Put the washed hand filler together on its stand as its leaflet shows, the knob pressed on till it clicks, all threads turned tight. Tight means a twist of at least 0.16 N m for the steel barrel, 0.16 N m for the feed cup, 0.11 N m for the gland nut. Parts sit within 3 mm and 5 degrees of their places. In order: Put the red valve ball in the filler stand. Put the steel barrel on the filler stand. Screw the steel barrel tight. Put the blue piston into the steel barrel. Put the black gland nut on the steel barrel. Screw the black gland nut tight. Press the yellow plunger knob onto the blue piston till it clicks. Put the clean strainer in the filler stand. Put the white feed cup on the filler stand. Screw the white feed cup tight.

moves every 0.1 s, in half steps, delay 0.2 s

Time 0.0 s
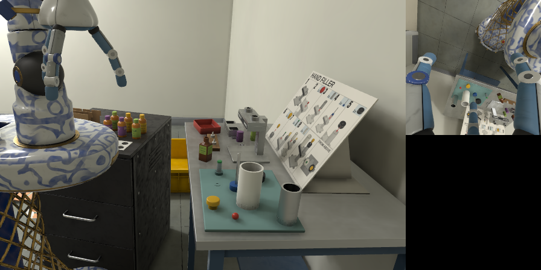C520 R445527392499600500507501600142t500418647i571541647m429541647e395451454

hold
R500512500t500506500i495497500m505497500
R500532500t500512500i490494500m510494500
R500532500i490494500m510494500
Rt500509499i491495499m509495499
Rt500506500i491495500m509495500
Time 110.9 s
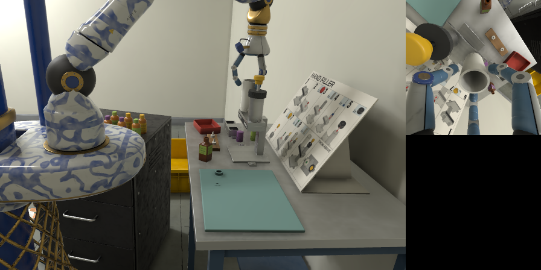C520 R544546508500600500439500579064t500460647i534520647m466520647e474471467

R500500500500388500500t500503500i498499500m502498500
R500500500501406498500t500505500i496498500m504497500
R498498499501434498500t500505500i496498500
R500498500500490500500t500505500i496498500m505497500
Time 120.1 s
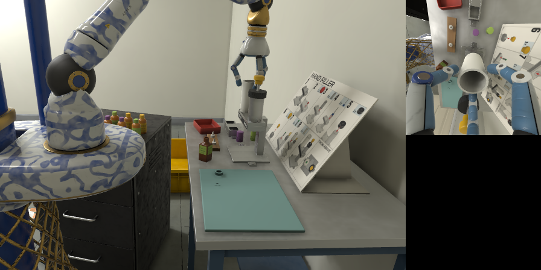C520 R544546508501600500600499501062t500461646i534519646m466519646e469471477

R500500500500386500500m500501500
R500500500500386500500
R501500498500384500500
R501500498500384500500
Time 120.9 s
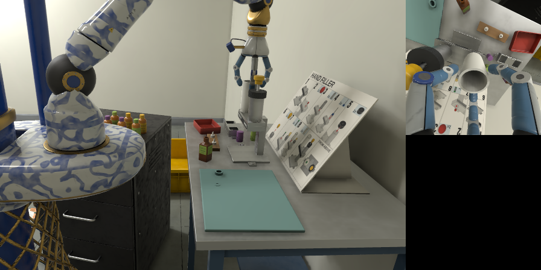C520 R544546508500600500489500599063t500460647i534520647m466520646e473471469

R501500498500386500500
R500500500501386498500
R500500500501388498500t500503500i497499500m502499500
R498500499500406500500t500506500i495497500m504498500
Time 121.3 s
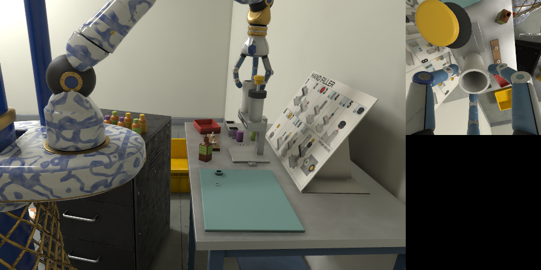C520 R544546508500600500416500555063t500460647i534520647m466520646e476472465

R500500500500430500500
R500498500501462498500t500506500i496497500m504498500
R500498500501488498500i497498500m504498500
R500498500500498500500t500503499i496498499m504498499
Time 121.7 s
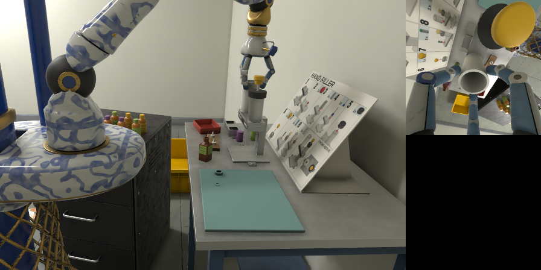C520 R544546508500600500400500504054t500466647i530517647m469518646e477472463

Rt500507497i490494496m510495497
Rt500512496i485491494m515492495
R498500499500506500500t500512496i485491494m515492495
R498498499500528500500m515492495
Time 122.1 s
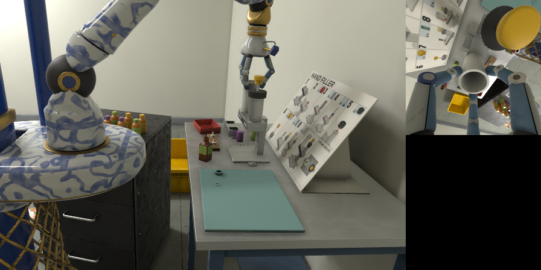C520 R544546508500600500400500503050t500468646i528517646m470517646e477472463

R500498500500554500500
R500498500500584500500i485492495
R500498500499606502500
R500498500499614502500
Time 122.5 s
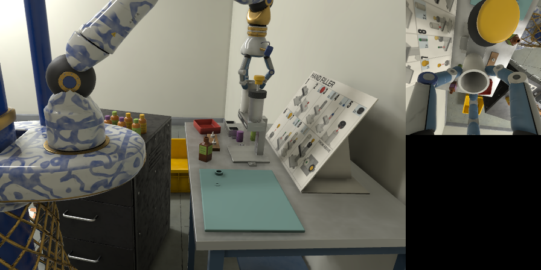C520 R544546508500600500414500551050t500468646i529516646m471517646e476472464

R500500500499616502500
R500500500500616500500
R500498500500616500500
R500498500499616502500i483493494m513491495
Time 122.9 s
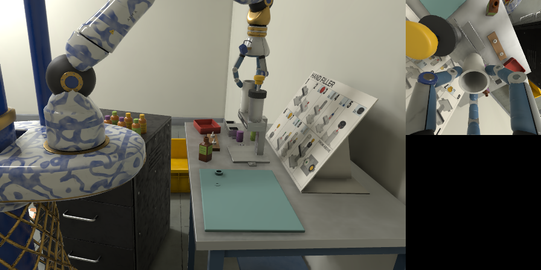C520 R543546508500600500474500597050t500468646i530516646m471517646e474471468

R502500501499616502500e490502525
R502500501500616500500
R502498501500616500500
R503498499499616502500
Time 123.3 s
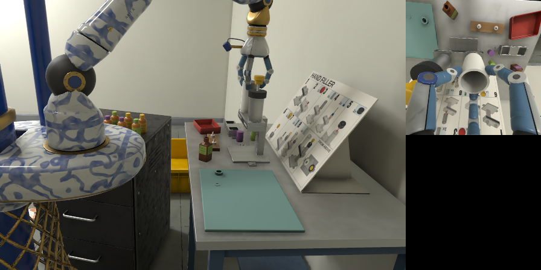C520 R543546508500600500567500574050t500468646i529516646m471517646e471471472

R503500499499616502500
R503500499500616500500i483495494
R503498499500616500500
R501498498499616502500
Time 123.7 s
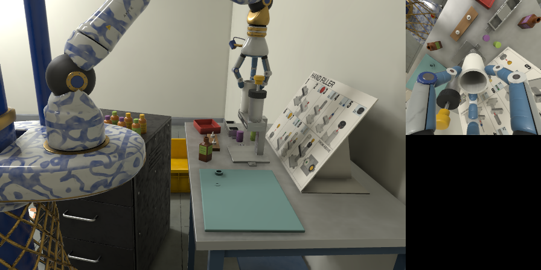C520 R543546508500600500600500505050t500467646i529515646m471516646e470472476

R501498498499616502500
R501498498500610500500
R501498498498602499500
R501498498498588499500i485494495
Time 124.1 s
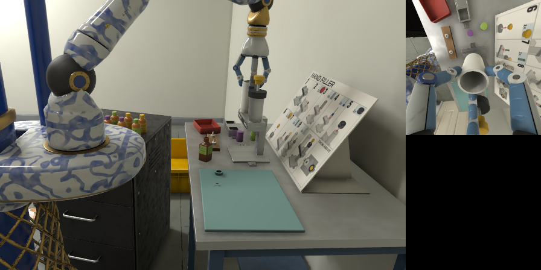C520 R543546508500600500561500421050t500467646i528516646m470516646e468472480

R501498498500576500500e492506519
R501498498500566500500
R500498500500558500500
R501498498500554500500
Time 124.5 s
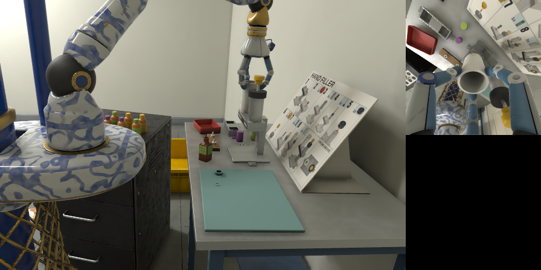C520 R543546508500600500515500401050t500467646i528516646m470516646e467474483

R501498498500554500500
R501498498500554500500
R501498498500552500500
R501498498499540502500
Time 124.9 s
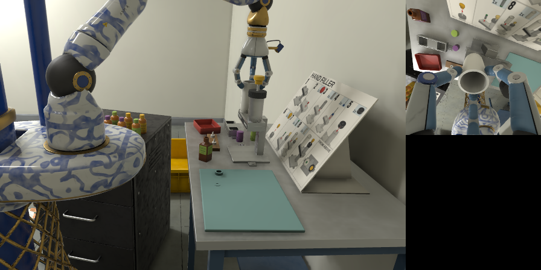C520 R543546508500600500474500404050t500468646i529515646m471518646e466474485

R501498498499528502500
R500500500501488498500i483496495m512489495
hold
hold
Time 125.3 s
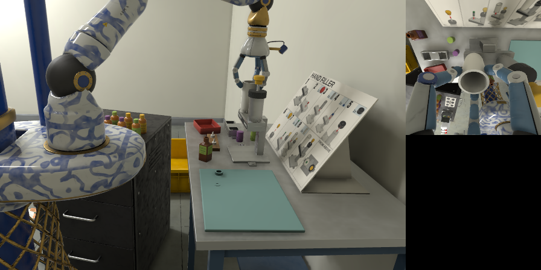C520 R544546508501600500463501407050t500468646i528516646m470517646e466475486

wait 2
R498498499t500506498i492498498m508495498
R498496499t500501500i499500500m500500501
R498494499t500499500i501501500m499500500
R500490500t500499500i501501500m499501500
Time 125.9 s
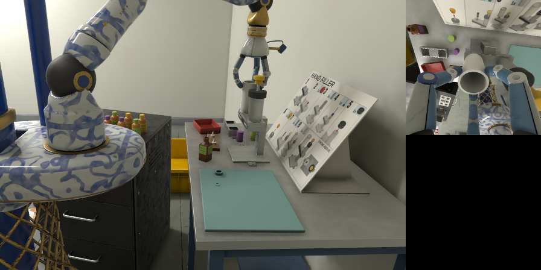C520 R544546508500600500464501407051t500467646i529516646m469517646e466474486

R500474500t500498499i501501499m498501499
R497456498t500501500i499500500m500500499
R480436491t500494500i504503500m496502500
R462424481499500502500t500489500i510506500m491505500
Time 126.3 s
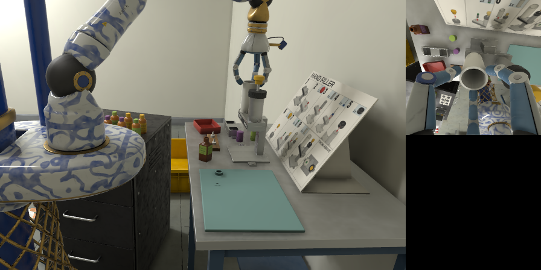C520 R543539508500600501464501407054t500466646i530517646m468518646e465473485

R446424473t500485500i512507500m489507501
R438434470i510505500m492505500
R446452476
R464472482m499501500
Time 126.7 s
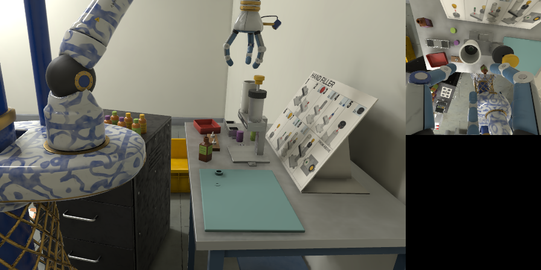C520 R533525503500600501463501407079t500452646i540523646m458524647e455464478

R484488492i501501500
hold
hold
hold
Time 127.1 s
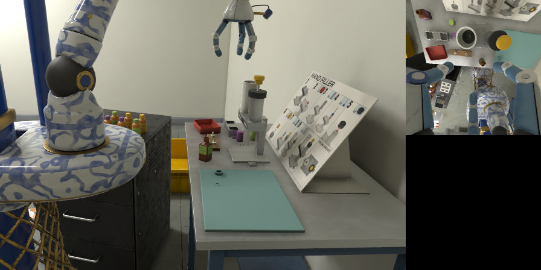C520 R528521500500600500463500407083t500451646i543524646m457525646e451461475

hold
hold
hold
hold
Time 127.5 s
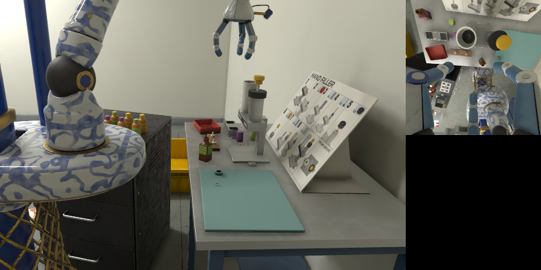C520 R528521500500600500463500407083t500451646i543525646m457525646e451461475

hold
hold
hold
hold
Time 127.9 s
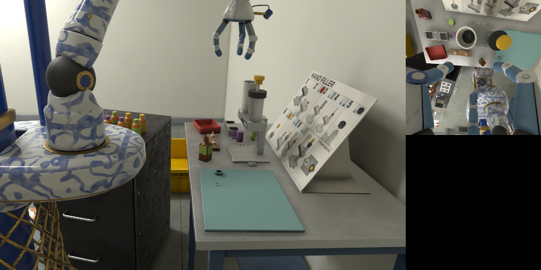C520 R528521500500600500464500407083t500451646i543525646m457525646e451461475

done
